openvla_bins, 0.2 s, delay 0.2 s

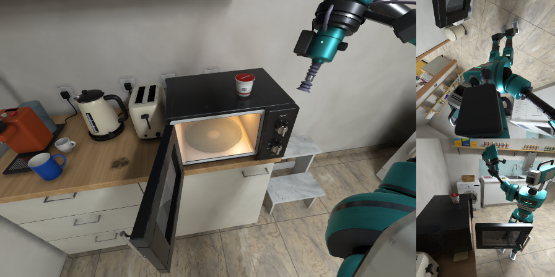R 169 -85 331, -27 88 40, 70 -10 70, 40. Camera 1492, -5 -74 -67

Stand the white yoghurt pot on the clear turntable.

122 112 162 109 121 172 255
